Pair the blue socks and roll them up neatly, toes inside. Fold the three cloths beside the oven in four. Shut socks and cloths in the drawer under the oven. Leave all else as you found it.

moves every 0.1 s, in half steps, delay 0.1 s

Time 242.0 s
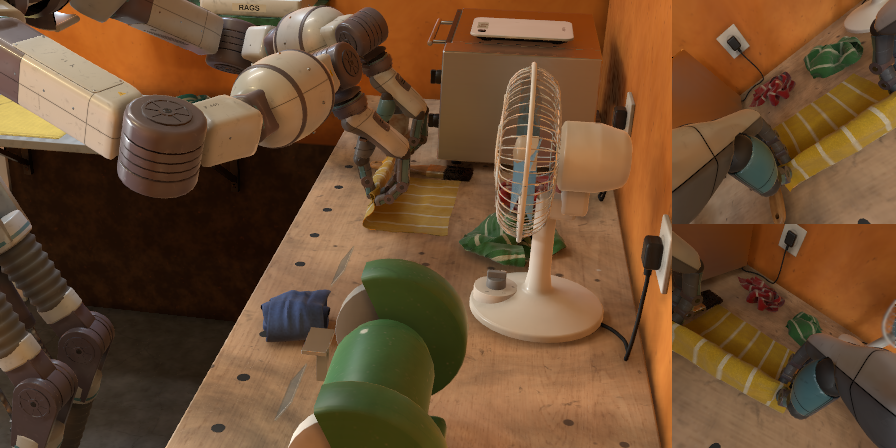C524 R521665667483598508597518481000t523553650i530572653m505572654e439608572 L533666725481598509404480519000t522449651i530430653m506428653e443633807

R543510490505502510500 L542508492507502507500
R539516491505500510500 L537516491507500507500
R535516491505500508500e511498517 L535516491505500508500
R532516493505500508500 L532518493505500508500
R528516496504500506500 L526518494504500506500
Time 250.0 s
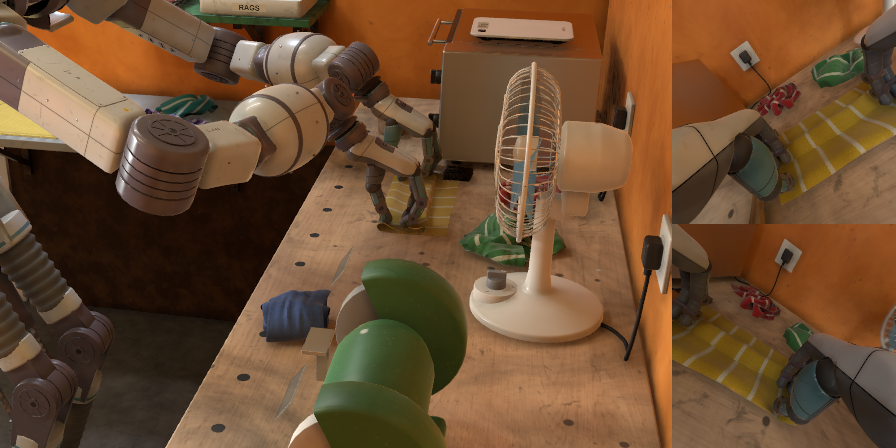C524 R530677668508600498598491482017t521539653i530576655m506576654e437617575 L540678722506600498402506519018t521462653i530424655m506424654e433640812

R508502497t501494499i500504500m500504500 L508500499500500502500t500507500i500495500m500494500
R506502499500500502500t500496500i500502500m500502500 L506500499t500504500i500498500m500498500e508492497
R506500499500500502500t500494500i500505500m500505500 L506502497t500506500i500495500m500496500
R508500497i500503500m500503500 L506500499500500500500i500497500
R506502497500500502500t500493500i500506500m500506500 L506500499500500502500t500507500i500494500m500494500
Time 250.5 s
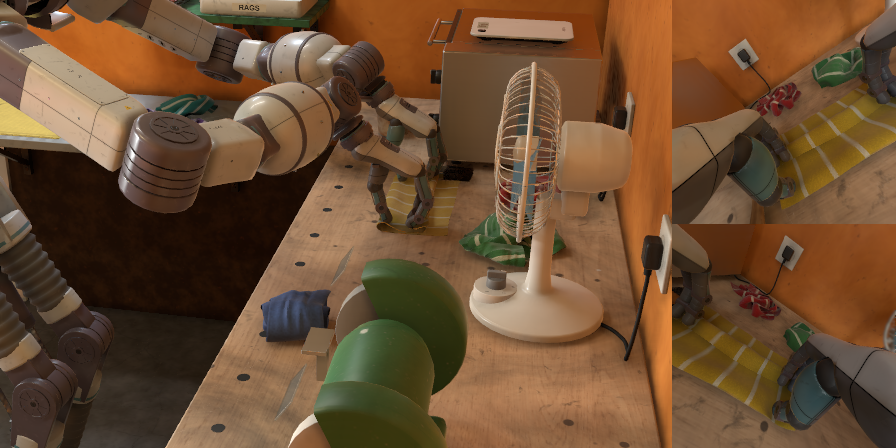C524 R532677667507600499598493481029t521532653i530581655m506581654e438616576 L542677722505600499402505519031t521469653i530418654m506418654e434639811

R506500497t500496500i500502500m500502500 L508500497t500505500i500498500m500497500
R508500499t500494500i500505500m500504500 L508502497t500507500i500495500m500495500
R506500499t500492500i500507500m500507500 L506502499i500494500m500494500
Rt501493500
Lt500502501
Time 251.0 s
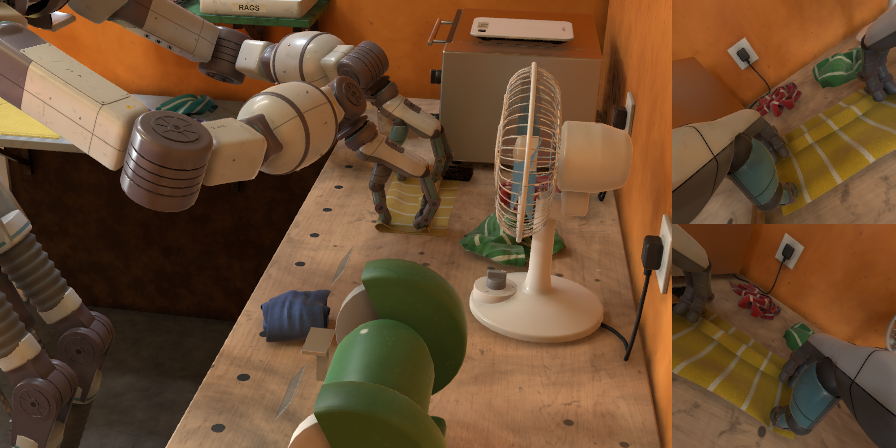C524 R533677667506600499598494481047t521522653i530590655m506590654e439616576 L544678722504600499402504519046t521476653i530410654m506410654e435639810

Rm500501500 Lt500501501
Rt500499500
R502502500t500499500i500499500 Lt500503500i500498500m500498500
R504502500500500502500t499500500i499500500 L502502500
R506500499i500502500m500502500 L506504497
R506500499t500499501i500505500m500505500 L508504497502500502500t501506500i500497500m500496500
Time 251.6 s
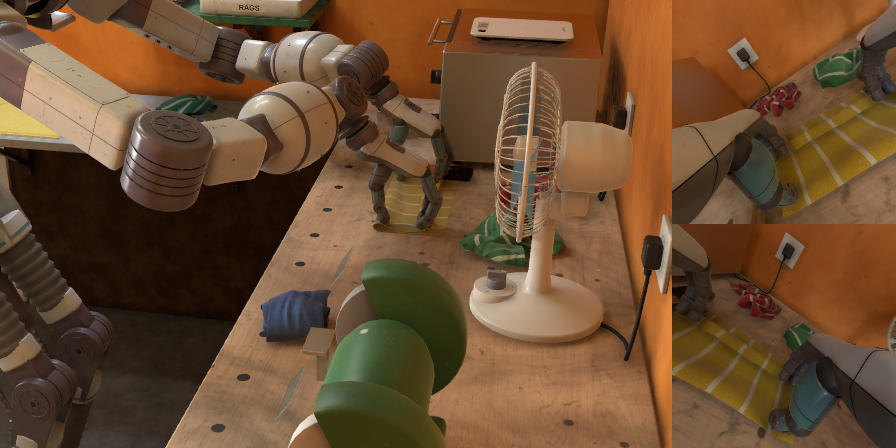C524 R533677667505600499598495481050t521521653i530591655m506591655e439616577 L544677722504600499402504519051t521478653i530407654m506407654e436639809

R506502499t500501501i500503500m500503500 L506504499t501504500i500498500m500498500
R508502497t500498500i500505500m500505500 L506502499t501506500i500495500m500495500
R508502499500500502500t500500499i500502500m500501500 L506502499t501504500i500498500m500498500
R506502499t500496500i500504500m500504500 L508502499t501507500i500495500m500495500
R506500499t500498500i500501500m500501500 L508502499t501504500i500498500m500497500
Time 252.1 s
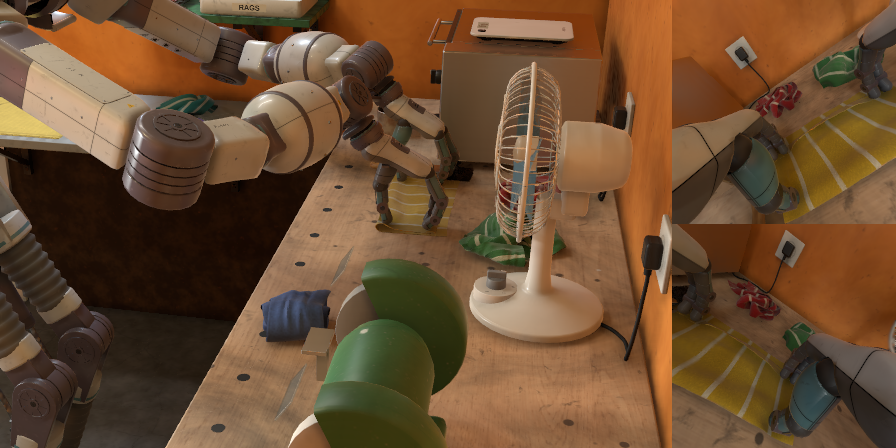C524 R535677667504600499598496481058t521519653i530597655m506597655e439616577 L546678721503600500402503519062t521484653i530403654m506402654e437639808

R506500497t500495500i500504500m500504500 L506502499t501507500i500495500m500494500
R506502499t500498500i500502500m500501500 L506502497t500504500i500498500
R506502499t500496500i500505500m500504500 L506502497t500506500i500495500m500495500
R508500499t500499500i500502500m500502500 L506502497500500500500t500504500i500498500m500499500
R508500497t500496500i500506500m500506500 L506502499t500506500i500495500m500497500
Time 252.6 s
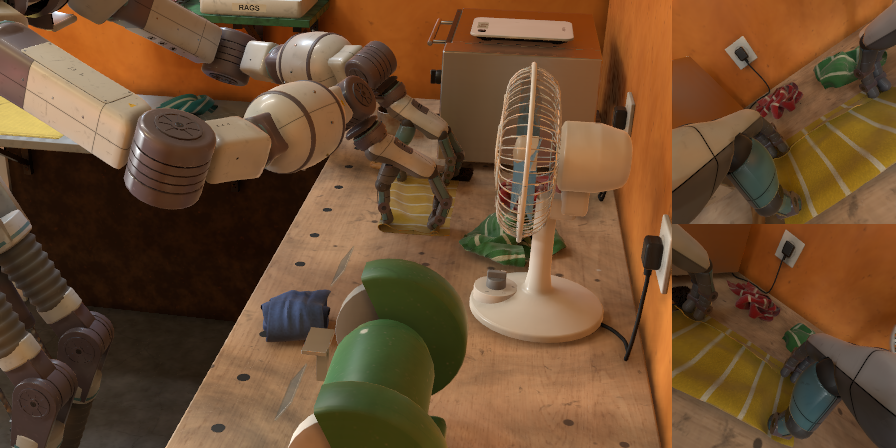C524 R537677666504600499598496481066t521514653i530601655m506601655e440616578 L547678721503600500402503519075t522491653i530397654m506396654e438639807

R506502497502500502500t500499500i500503500m500503500 L508502499t500504500i500498500m500498500
R506502497t500496500i500506500m500506500 L506502499t500506500i500495500m500495500
R506502499t500498500i500504500m500503500 L506502499t500503500i500498500m500498500
R506502499t500496500i500507500m500505500 L506502499t500505500i500495500m500495500
R508500499t500493500i500509499m500505500 L506502499t500507499i499494500m500494500
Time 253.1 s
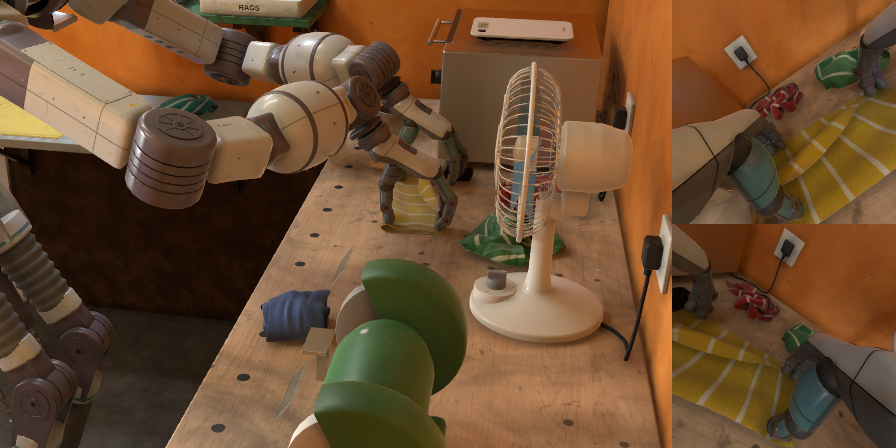C524 R538677666503600500598497481077t521511653i530608655m506608654e440616578 L549678721502600500402502519086t522498653i530391655m505391654e439639806

Rt500491500i500510499m500507500 L504502500500500500500
R502498500t501491500i500504500 L502498500t500504500i500497500
R498486500t500496500i500499501e504486498 L500486500
R498472500t500499500 L498472500t500499501
R496458500 L496458502t500496500
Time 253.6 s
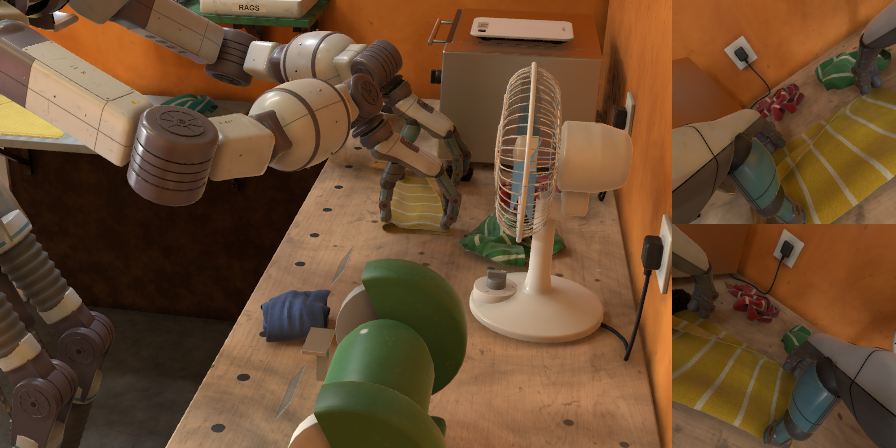C524 R539674666503600500598497481093t521501653i530614655m506614654e441613578 L549675721502600500402502519097t521503653i530386655m505386654e440638805

R490456501 L492454503t500495500
R490458503 L490458503
R490468503 L488468501
R492484503 L494482501
L498494500
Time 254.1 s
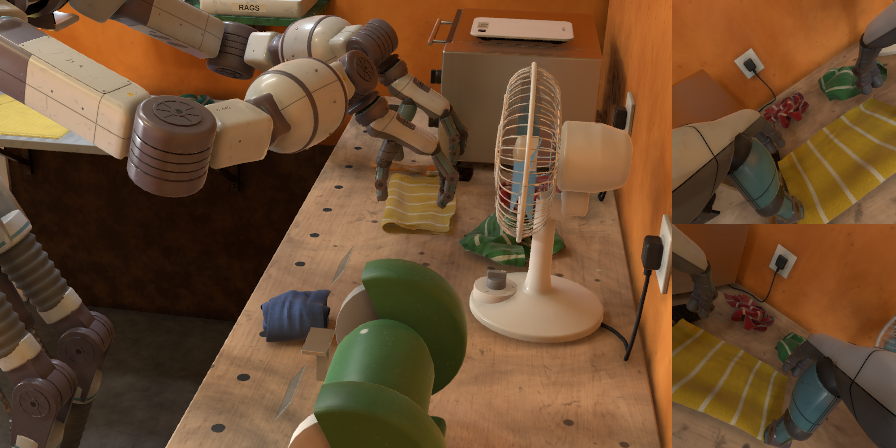C524 R536665666503600500598497481092t521501653i530614655m506614654e441610576 L547665721503600500402503519092t522498653i530386655m505386654e441635807

hold
hold
hold
R493492493500498500500t500502500m500498500
R485486487500496500500t500505500i500496500m500495500e492486479
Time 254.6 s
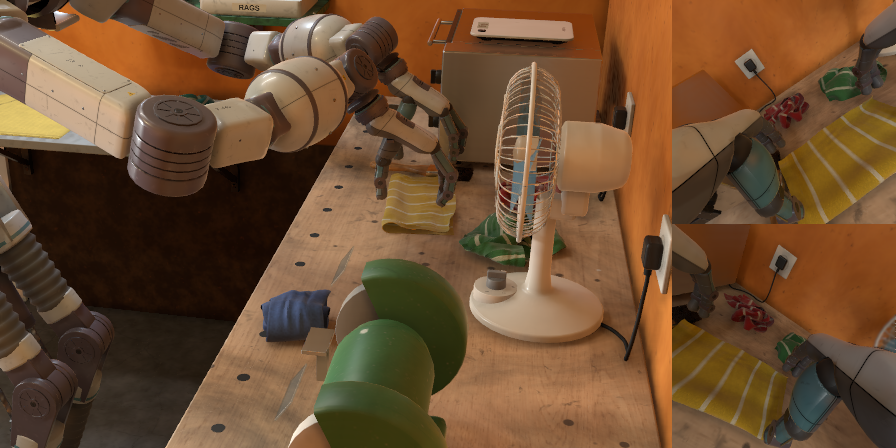C524 R536664666503600500598497482092t521502653i530614655m506614654e440610576 L547665721502600500402502519092t522498653i530386655m505386654e441635807

R478484482500496500500t500509500i500493500m500492500
R474484478500494500500t500510500i500490500m500490500 Lt500497500i500502500m500502500
R470484476500492500500t500511500i500490500m500489500 L498498498t500494500i500505500m500506500
R470482472500492500500t500511500i500490500m500489500 L498496496t500491500i500508500m500509500
R465480469500490500500t500510500i500490500m500495500 L496494494t500489500i500510500m500510500
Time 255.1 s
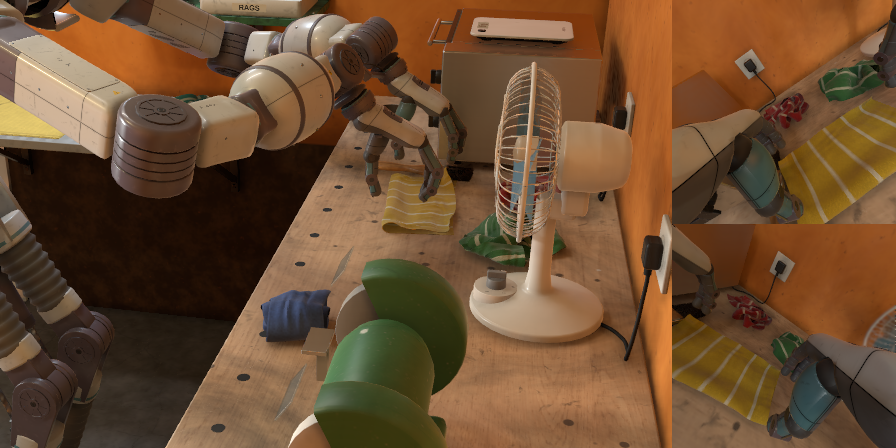C524 R529660660504600500599496488062t521517653i530600655m506599655e435607566 L546665721502600500402502519081t522493653i530391655m505392654e441635807

R461480467500490500500t500502500i500495500m500495500 L495494492t500489500i500511500m500510500
R459482463500490500500t500502500i500496500e464482449 L493494493t499489500i500511500m500510500
R456484460500490500500t500499500m500499500 L493494491t500499500i500501500m500501500
R454482458500488500500t500504499i500495499m500499499 L493494491t500495500i500503500m500501500
R452484456502488500500t500502500i500499500m500499500 L493494489t500501500i500503500m500502500
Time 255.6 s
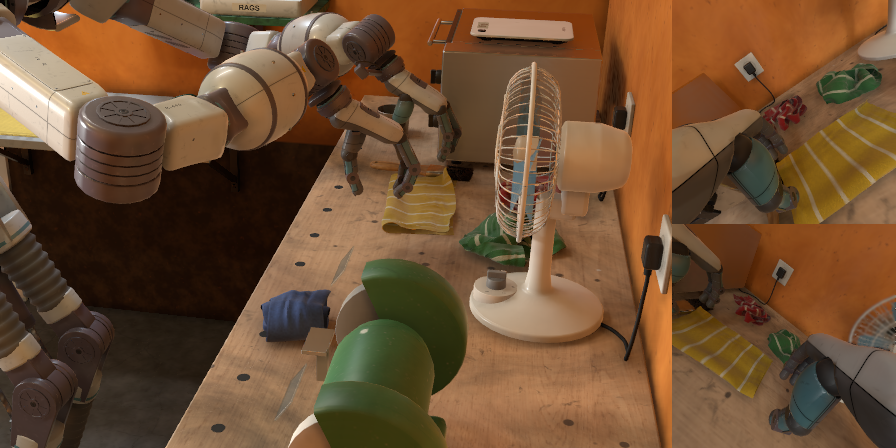C524 R517654650505600500600495498051t522521653i530592655m506594654e424603552 L545663719502600500402502519060t522481653i530402655m505401654e441635807

R450486452502488500500t500502500i500499500 L493492489500510500500t500501500i500501500m501500500e504490504
R448488452500486500500i500502500 L493492487500520500500t500496500i500503500m500502500
R448488452500486500500e439478447 L493492487500526500500t500499500i500501500
R448488450500488500500e435476447 L493496485500528502500t500499500m500501500
R447490448500488502500 L495496484500528502500t500495500i500504500m500502500
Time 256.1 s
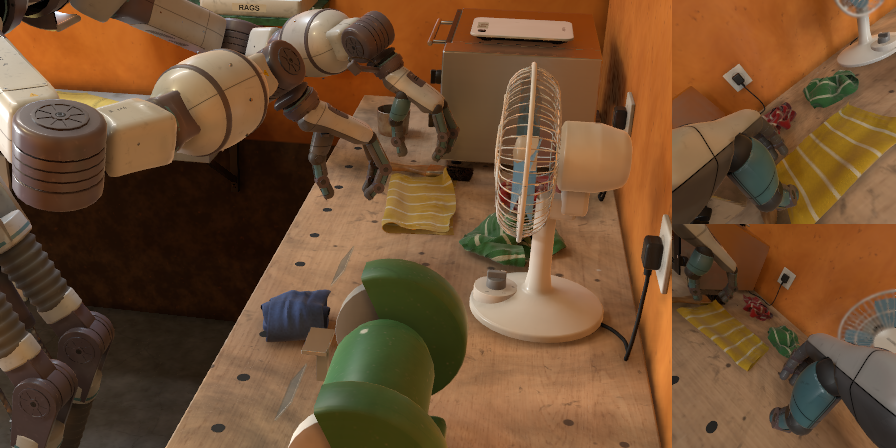C524 R503651637507600501599493510050t522523653i530593655m506593654e407599537 L543662715502600500407502536054t522479653i530406655m506404654e442633808

R447492448500486502500 L494494482500528500500t499500500i500501500m500500501
R448492450502486500500 L494496482500530500500t499500500i500499500m500501500
R448492450502486500500 L494496480500532500500t500502500
R450494450500488500500 L494496480500532502500
R452496452500488500500e427476468 L496498478500532502500
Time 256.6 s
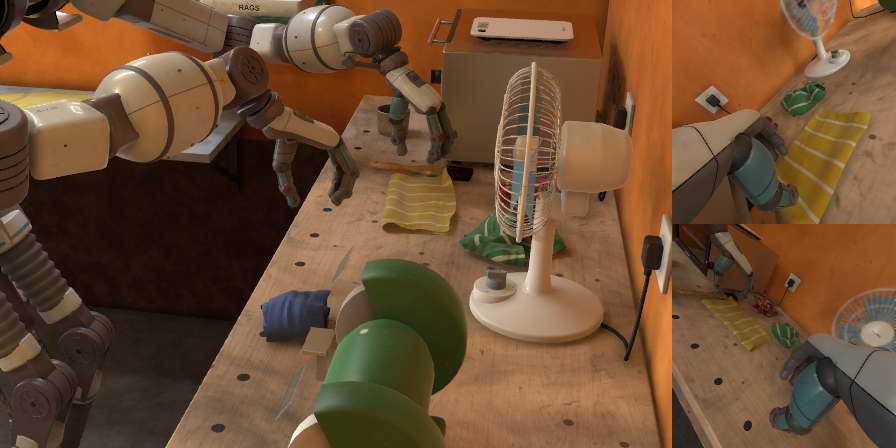C524 R489649623507600502597493523050t522523653i530593655m506593654e387595525 L541660710501600500421501562053t521478653i530406655m506405654e444630807

R454496456500488500500e429470470 L498500480500532500500
R456496456502488500500e428476474 L496500480500532500500
R458498459502490500500e430482478 L498502480500532502500
R461496461500490500500 L498500476500532502500
R463498463500490500500 L500502478500530500500
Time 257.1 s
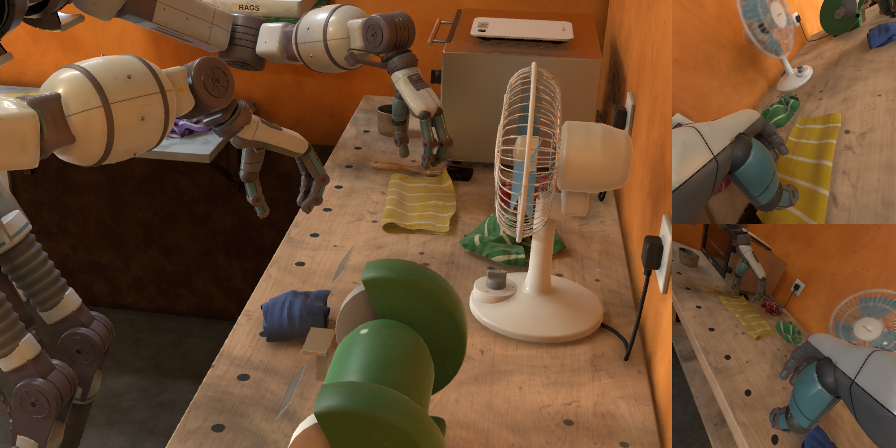C524 R477647611508600503594491533050t522523653i530593655m506593654e367588519 L540660704501600500444501583053t521479653i530406655m506405654e448629803

R467500467500492500500 L500508480502530500500
R469500470500494502500 L500506480502530502500
R474498474500494502500 L502504482500530502500
R478500476502494500500 L503508484500528500500
R480500482502494500500 L502510482500528500500
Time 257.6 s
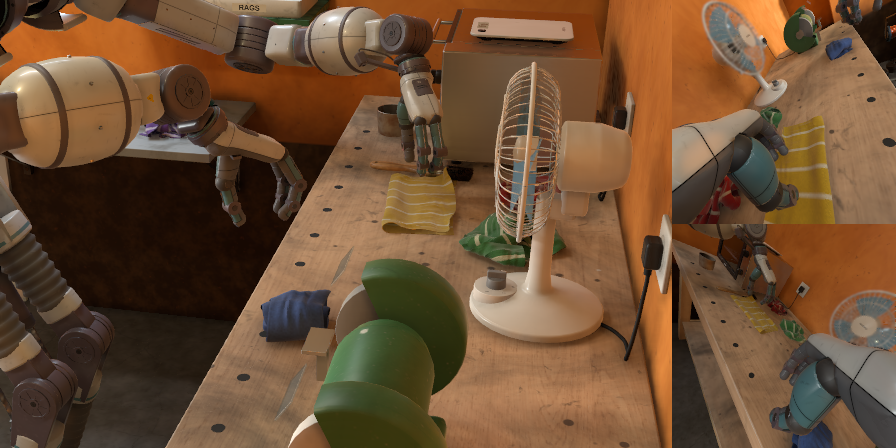C524 R469647604508600503592491539050t522523653i530593655m506593654e354585516 L541662699501600500470500595053t521479653i530406655m506405654e453629796

R489498489 L505508484500526502500
L505508488502524502500
L505512490502524500500
R500502502 L505512490500522500500
L505508490500520500500
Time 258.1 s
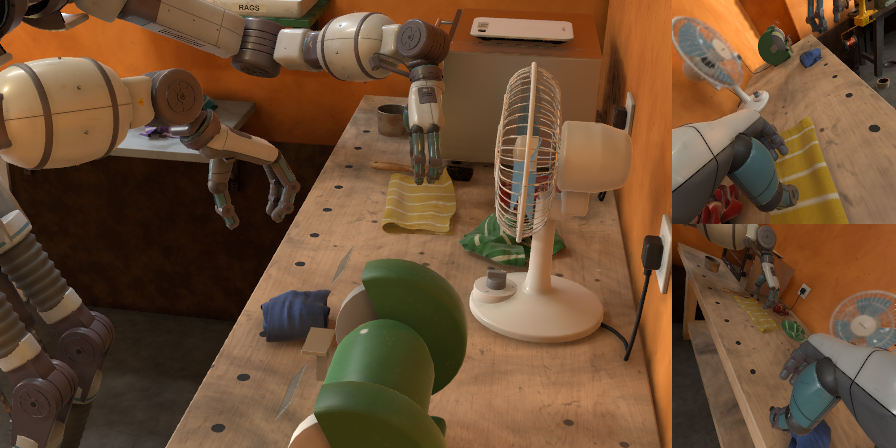C524 R467647602508600504591491541050t522523653i530593655m506593654e351584516 L542665695500600500493500600053t521479653i530406655m506405654e457629789

L505508494502518500500
L503508494502518502500
L504510496500516500500
L504508496500514500500
L504506498502510500500
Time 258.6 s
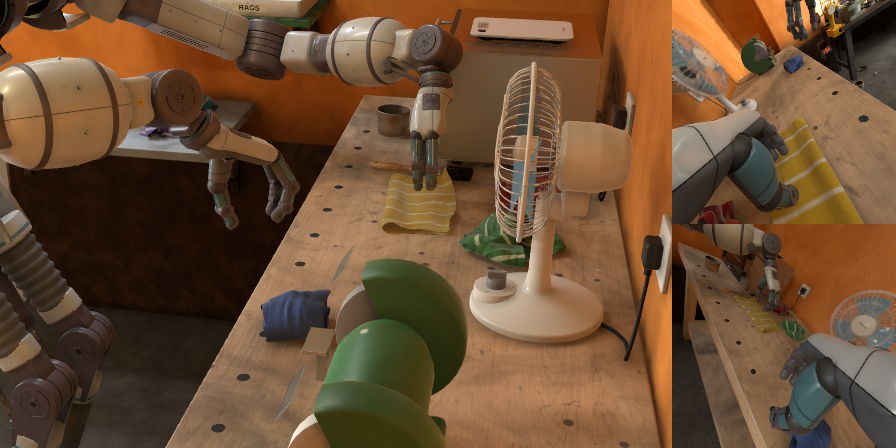C524 R467647602508600504591491541050t522523653i530593655m506593654e351584516 L543667693500600500509500600053t521479653i530406655m506405654e460628783

L504502498502506500500
L502500500500502500500
hold
hold
L500508502
L500514500
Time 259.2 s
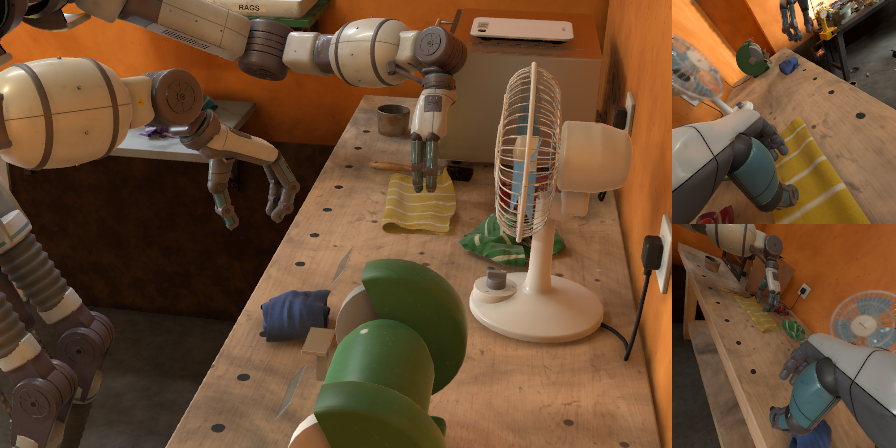C524 R467647602508600504591491541050t522523653i530593655m506593654e351584516 L543667693500600501512499599053t521479653i530406655m506405654e461628782

L498520500
L498522500e498502502
L500524500
L500524500
L498528498
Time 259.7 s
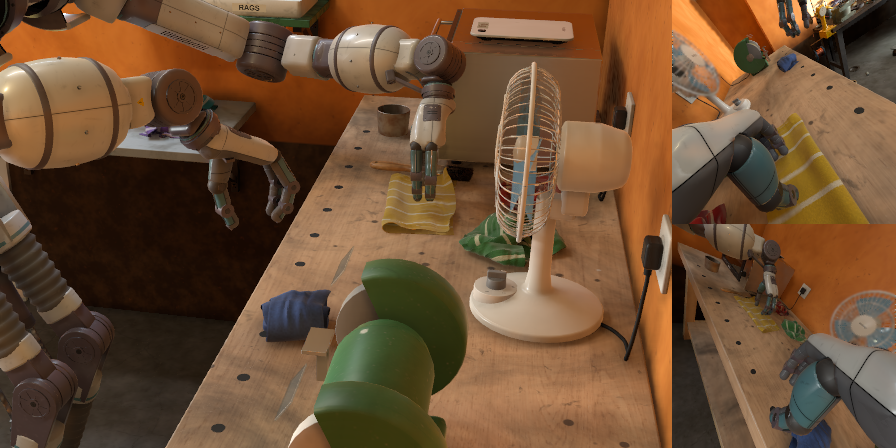C524 R467647602508600504591491541050t522523653i530593655m506593654e351584516 L543674693500600501512499599053t521479653i530406655m506405654e460630782

L500526500
L500520500
L500514500
L498508498
hold
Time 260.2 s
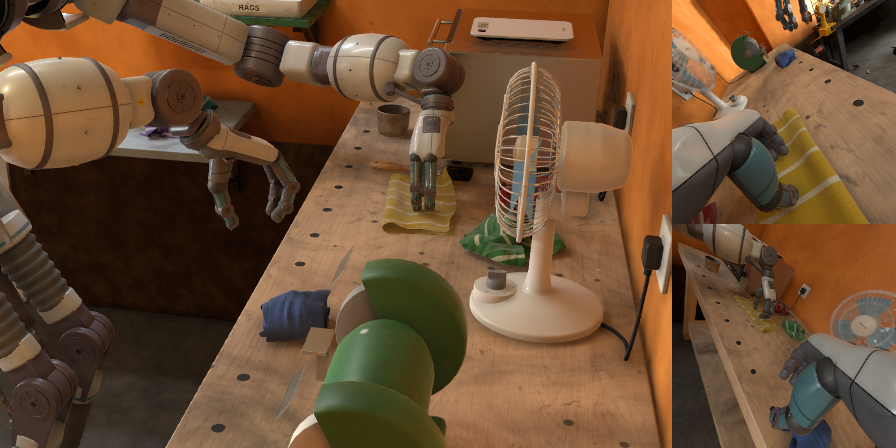C524 R467647602508600504591491541050t522523653i530593655m506593654e351584516 L543678693500600500512500599053t521479653i530406655m506406654e459632781

hold
Lm500500501
L500506500t500498500i500501500m500501501
Lt500497500
Lt500492500i500504500m500502500
Lt501488498i500507499m500503499
Lt501489498i500508499m500504499
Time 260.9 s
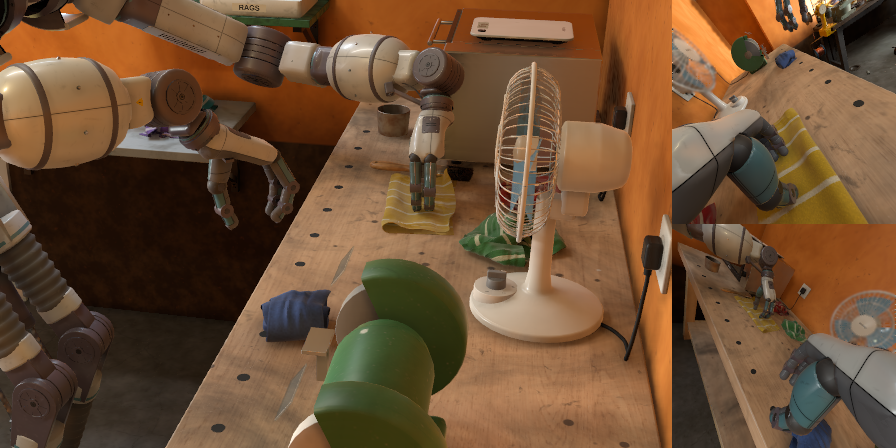C524 R467647602508600504591491541050t522523653i530593655m506593654e351584516 L543678693500600500512500599045t521473653i530409654m506408654e459632781

Lt501491498i500508499m500504499
Lm500504500
Lt500496500i500505500m500503500
Lt500497500i500504500m500503500
Lt500496500i500504500m500503500
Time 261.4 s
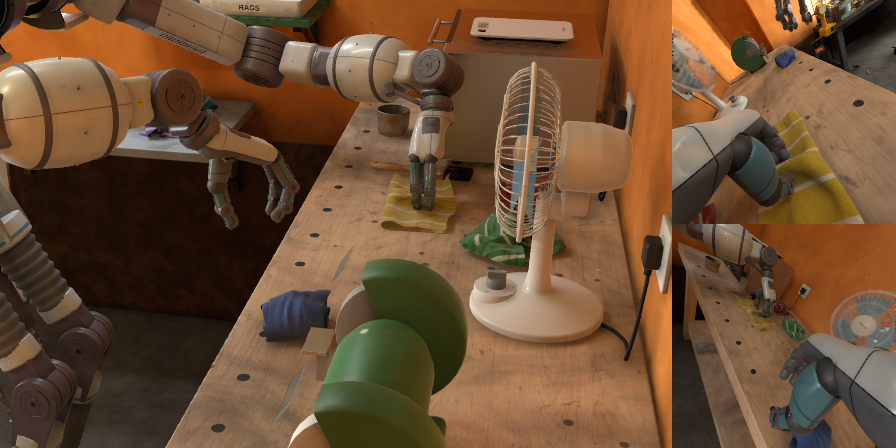C524 R467647602508600504591491541050t522523653i530593655m506593654e351584516 L543678693500600500512500599026t523462651i529417654m506414653e459632781

Li500504499m500503500
Lt500496499i500504499m500503500
Li500504499m500503500
Lt500497500i500503500
Lm500502500
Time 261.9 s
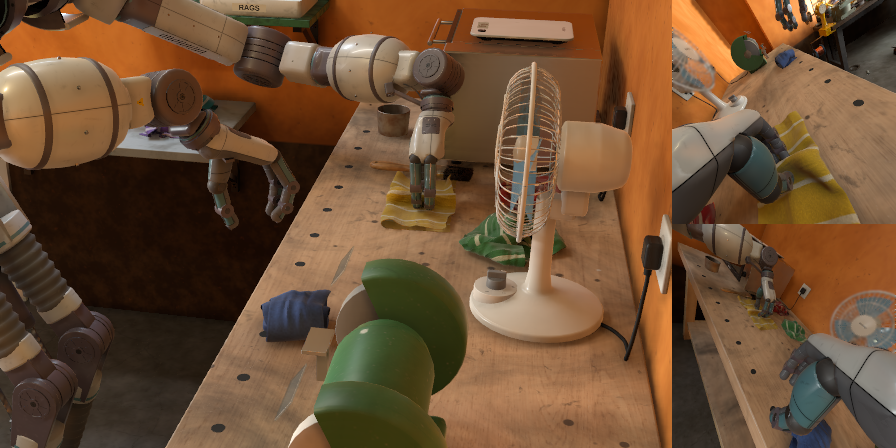C524 R467647602508600504591491541050t522523653i530593655m506593654e351584516 L543678693500600500512500599016t523457651i529423653m506419653e459632781

Lt499500501
Lt499502501i500500501m500501501
Lt499503501
Lt499503501i500499501
hold
Lt500502501
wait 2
Lt500502500i500498501
Li500499501m500501501
Lt500499500m500500501
Lt500494499i500501500m500501500
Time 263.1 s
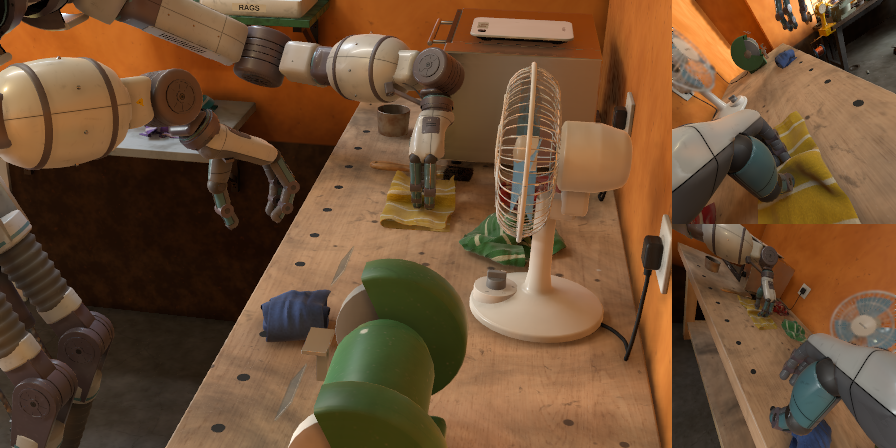C524 R467647602508600504591491541050t522523653i530593655m506593654e351584516 L543678693500600500512500599019t522462653i529424654m506421654e459632781

Lt501490498i500504499m500502499
Lt501490498i500505499m500503499
Lt501492498i500504499
Li500503499m500502500
Lt500497499m500502500
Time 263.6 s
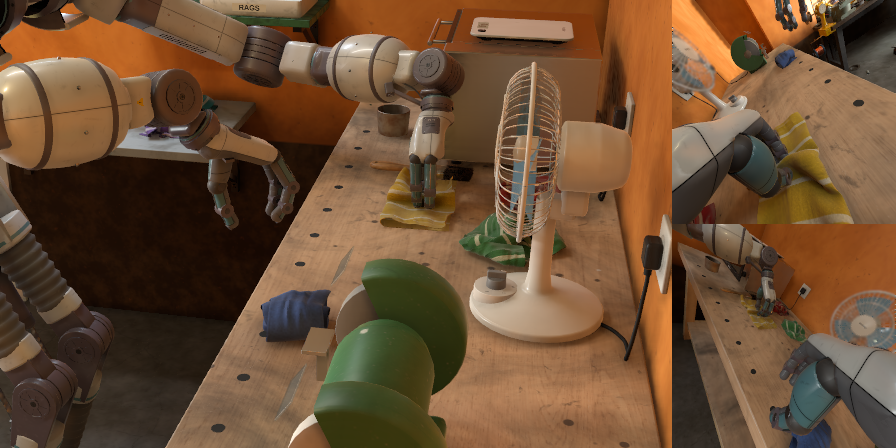C524 R467647602508600504591491541050t522523653i530593655m506593654e351584516 L543678693500600500512500599004t523450651i529428653m506424653e459632781

Li500502500
hold
Lt500497500i500503500m500501500
Li500503499
Lm500502500
Lt500496499i500504499m500502500
hold
Lm500502500
Lt500495499i500505499
hold
Lt500494498m500502499
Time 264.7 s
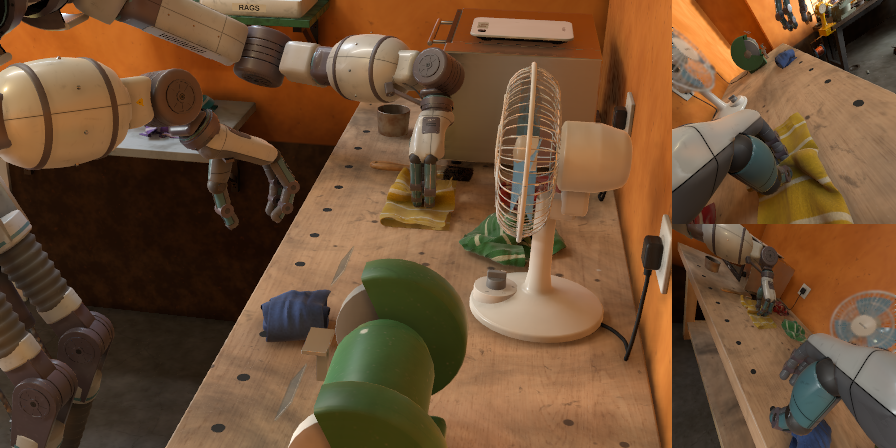C524 R467647602508600504591491541050t522523653i530593655m506593654e351584516 L543678693500600500512499599000t522449652i529430654m506428654e459632781

L500504502i500506498
L500494502m500502499
L500484500
L500474500
L500468500
L500464502
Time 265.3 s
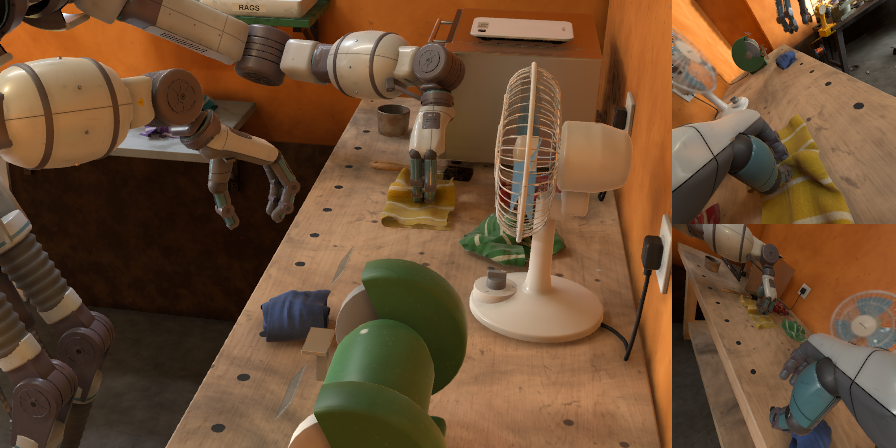C524 R467647602508600504591491541050t522523653i530593655m506593654e351584516 L543674693500600501512499599000t522449652i529430654m506429653e460630782

L498460502
L498456502
L498452502
L498450504
L494448504e507476511
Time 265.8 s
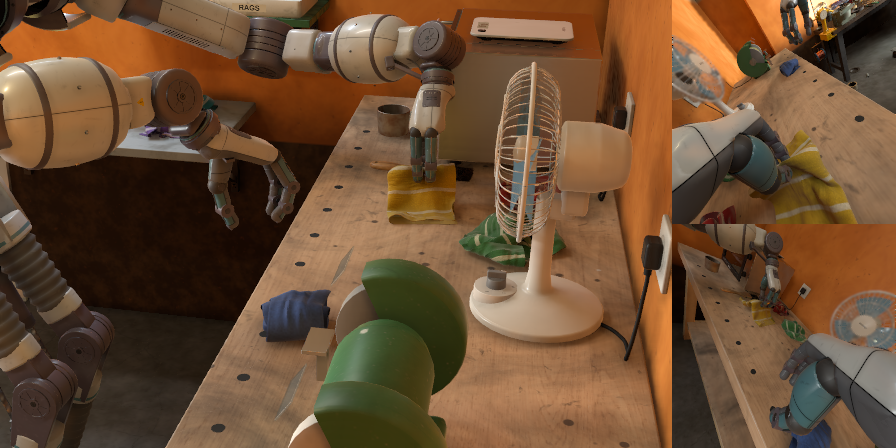C524 R467647602508600504591491541050t522523653i530593655m506593654e351584516 L543662694500600501512499599000t522449652i529430654m506429653e462626783

L493446507e505474516
L491446511
L487448517
L484448521
L480452526498500502500
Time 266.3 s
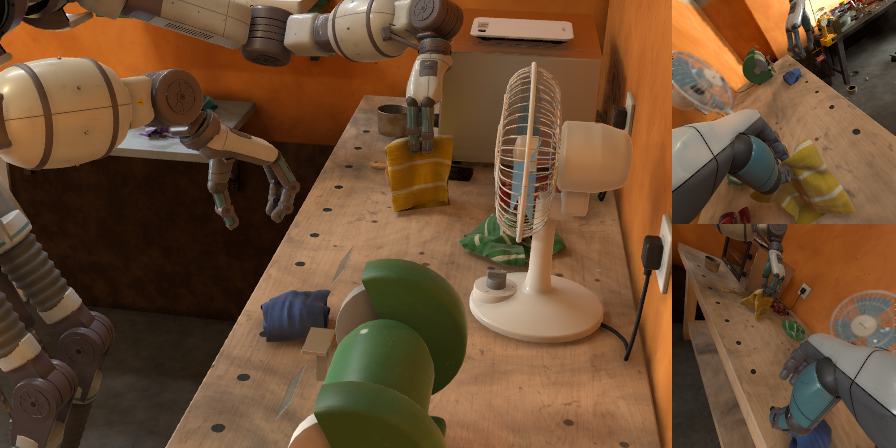C524 R467647602508600504591491541050t522523653i530593655m506593654e351584516 L540647697501600501512499599000t522449652i529430654m506429653e462620788

L477458532
L473466536
L471472539
L469482541
L469486541
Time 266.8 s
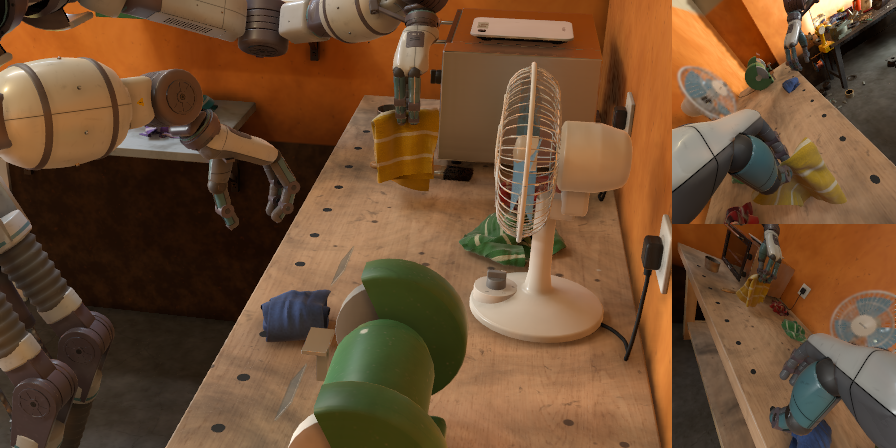C524 R467647602508600504591491541050t522523653i530593655m506593654e351584516 L533637706500600500512500599000t522449652i529430654m506429653e457618799

L471492539
L473496538
L475500536
L477500532e477494534
L478502528e479492532
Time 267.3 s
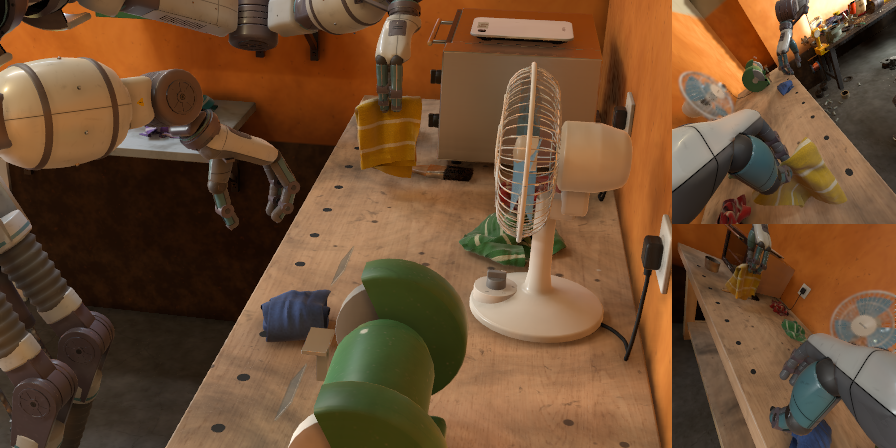C524 R467647602508600504591491541050t522523653i530593655m506593654e351584516 L525636716500600500512500599000t522449652i529430654m506429653e450617809

L482502526
L486502521
L489502517
L493502509
hold
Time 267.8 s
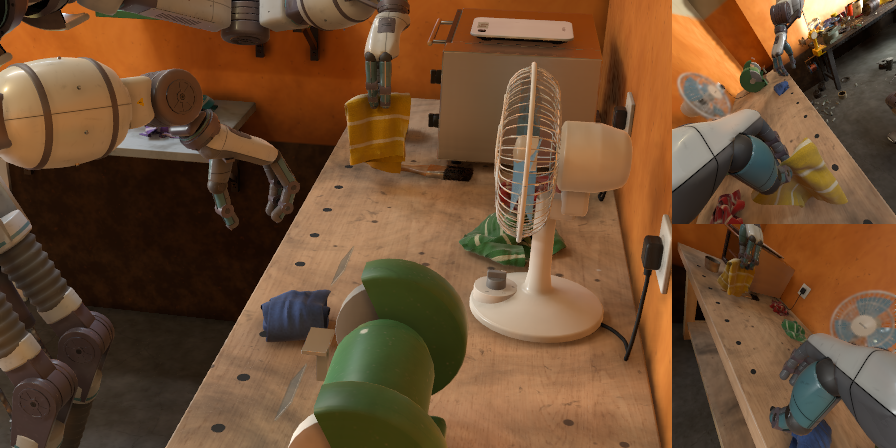C524 R467647602508600504591491541050t522523653i530593655m506593654e351584516 L521636722500600500512500599000t522449652i529430654m506429653e446617814

hold
hold
hold
hold
hold
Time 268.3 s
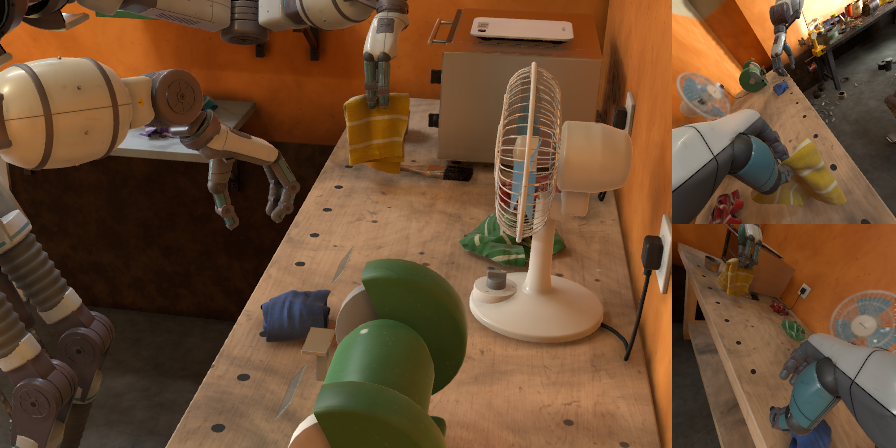C524 R467647602508600504591491541050t522523653i530593655m506593654e351584516 L521636722500600500512500599000t522449652i529430654m506429653e446617814

hold
hold
hold
hold
hold
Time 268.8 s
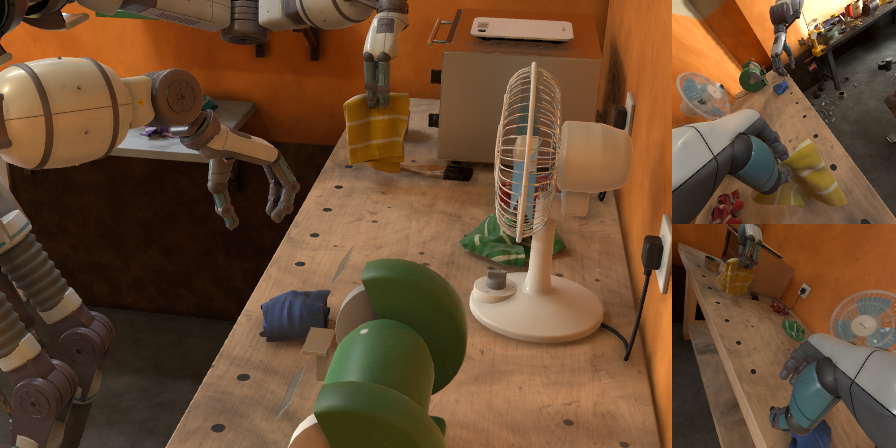C524 R467647602508600504591491541050t522523653i530593655m506593654e351584516 L521636722500600500512500599000t522449652i529430654m506429653e446617814

hold
hold
hold
hold
hold
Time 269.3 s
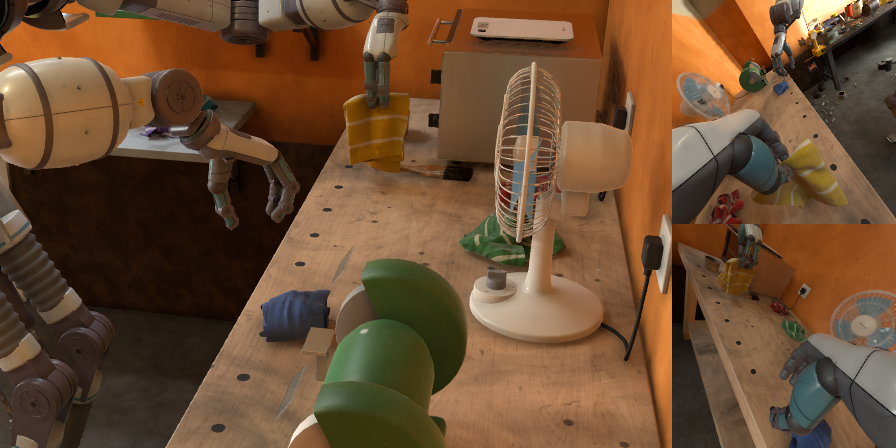C524 R467647602508600504591491541050t522523653i530593655m506593654e351584516 L521636722500600500512500599000t522449652i529430654m506429653e446617814

L496502502504502498500
L492502505512502497500
L489504507518502498500
L487506507522502498500
L482508506524504496500
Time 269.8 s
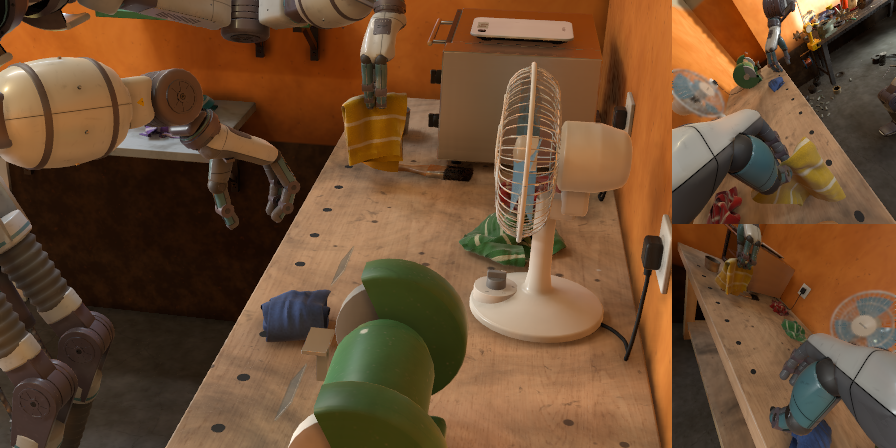C524 R467647602508600504591491541050t522523653i530593655m506593654e351584516 L519637724501599510513490599000t522449652i529430654m506429653e448615814

L482510504526504496500
L482514504528504496500
L482514500528504496500
L484516497526504496500
L488516495522504496500
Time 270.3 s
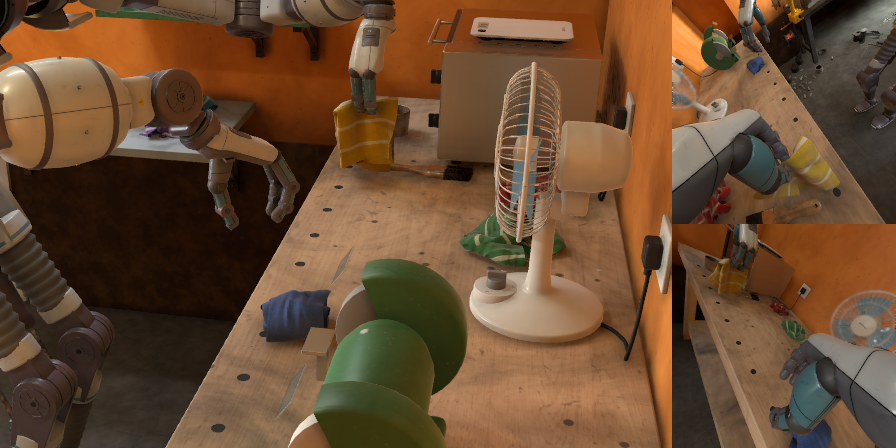C524 R467647602508600504591491541050t522523653i530593655m506593654e351584516 L514640726506594534516465592000t522449652i529430654m506429653e451612811

L490514497518502498500
L492512497514502499500
L498506496508502499500
L500502498
hold
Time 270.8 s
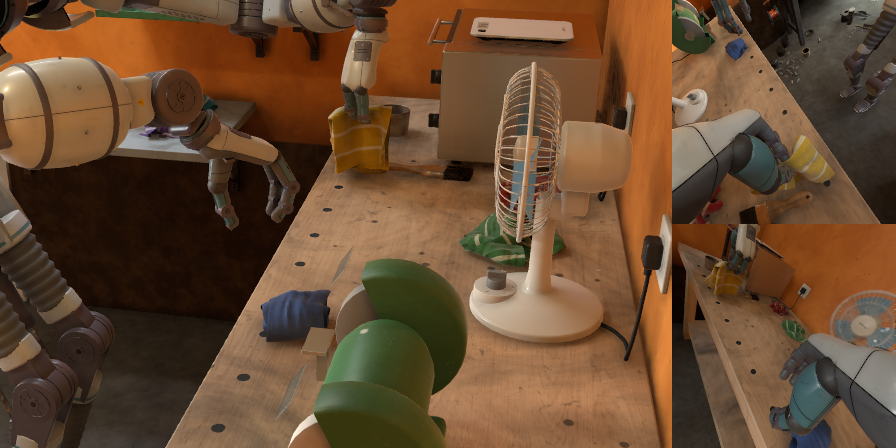C524 R467647602508600504591491541050t522523653i530593655m506593654e351584516 L513643725509588546517453587000t522449652i529430654m506429653e453612808

hold
hold
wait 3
L498508498
L498516496
L497518494
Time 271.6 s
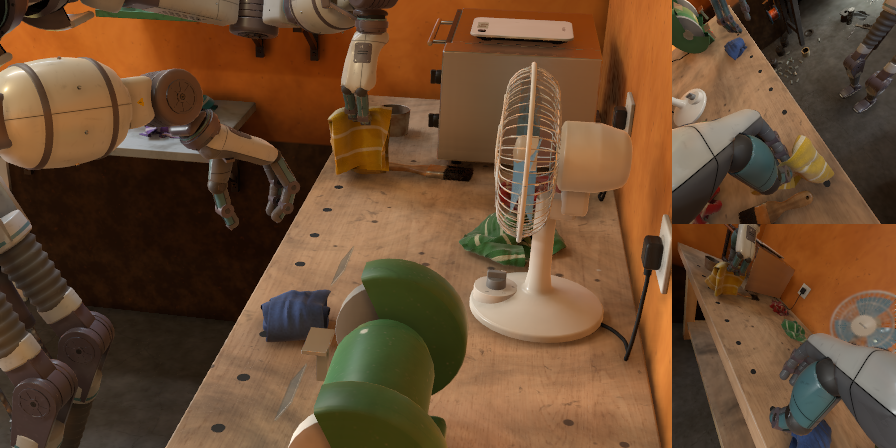C524 R467647602508600504591491541050t522523653i530593655m506593654e351584516 L512645725509589546517454587000t522449652i529430654m506429653e453613808

L499516490
L497516486
L496514480
L496512476
L496510472
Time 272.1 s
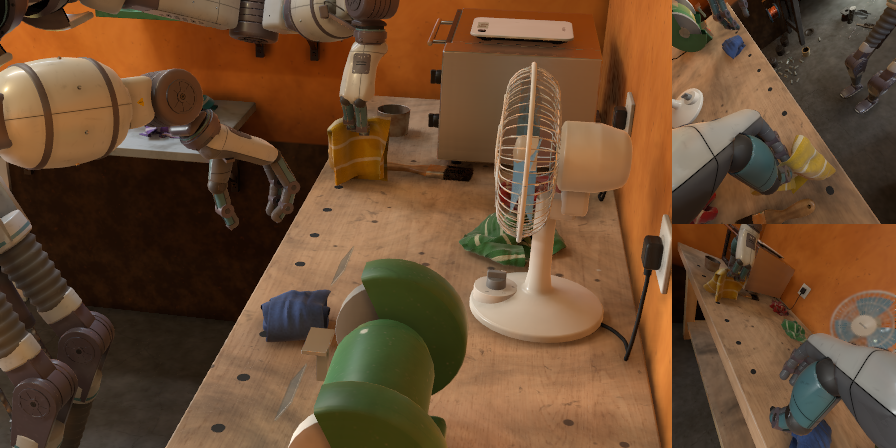C524 R467647602508600504591491541050t522523653i530593655m506593654e351584516 L512649721508588546517453587000t522449652i529430654m506429653e454615806

L493512468498500500500
L493512468
L493512470
L493512468e509504485
L493516468
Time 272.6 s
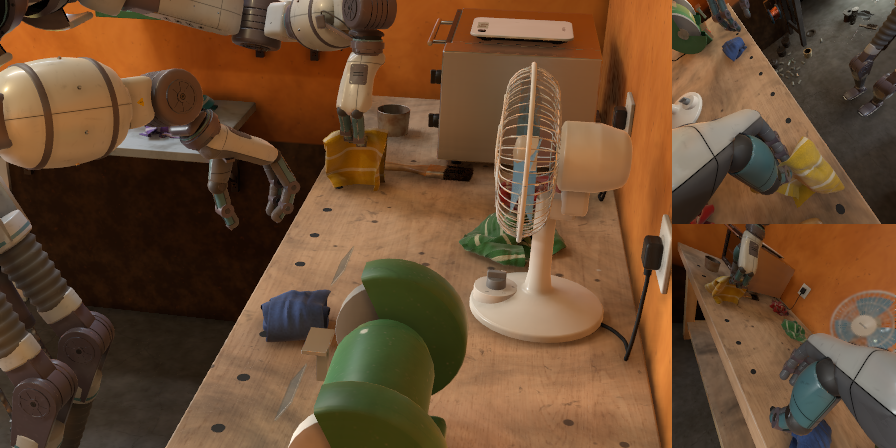C524 R467647602508600504591491541050t522523653i530593655m506593654e351584516 L510652712508589545517454587000t522449652i529430654m506429653e456617801

L493516468498500500500
L493520468
L496520472
L499514484
hold
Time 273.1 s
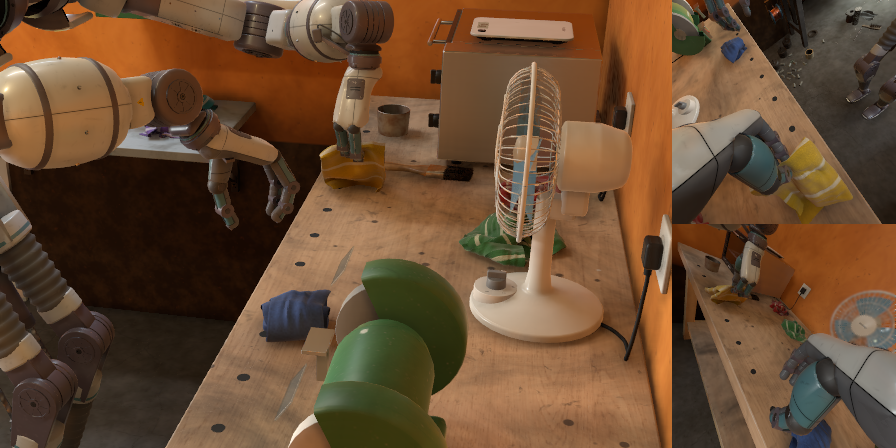C524 R467647602508600504591491541050t522523653i530593655m506593654e351584516 L509657705508589545517455587000t522449652i529430654m506429653e458620796

L498500500
hold
hold
hold
L499504494
L499508486
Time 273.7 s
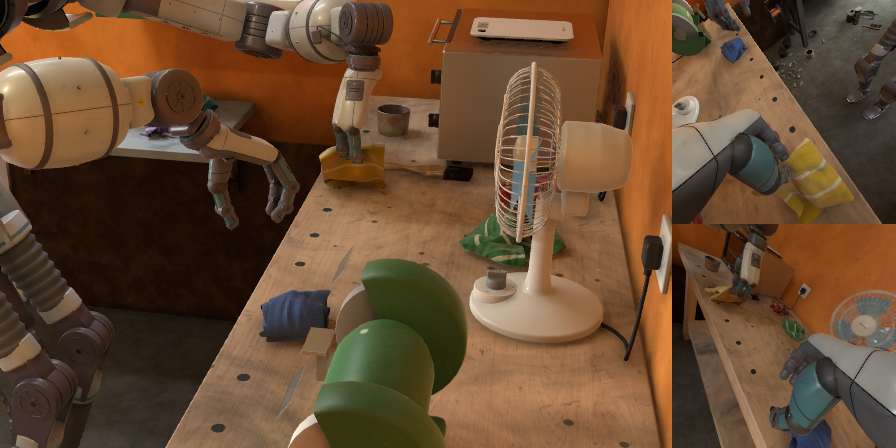C524 R467647602508600504591491541050t522523653i530593655m506593654e351584516 L509657705508589544517455588000t522449652i529430654m506429653e458621796

L496512482
L496514480
L496518480
L494520478498500500500
L494524476
